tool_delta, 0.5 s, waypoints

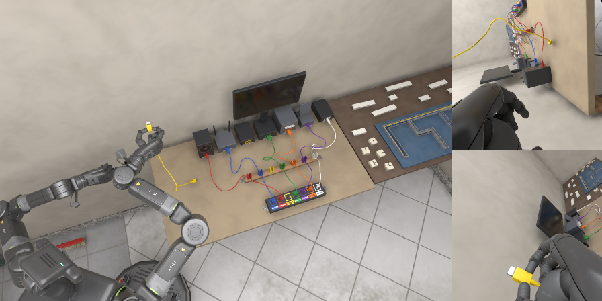R -322 939 618, -21 12 97, 98 6 21, 5, tips 19 32 106, 18 60 108, 7 45 63, -10 43 56, -22 42 51. L -585 1233 591, 9 53 84, -99 0 11, 29, tips 15 -17 124, 15 -77 125, 6 -43 74, -10 -40 66, -21 -39 60. Base. Camera 1461, -3 88 48, 100 4 0

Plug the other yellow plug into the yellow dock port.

R517496498500504500495t500508496i501492496m500500500r500500500l500500500 L501492498499500500501t500500500m500500500r500500499l500500500 B500500500
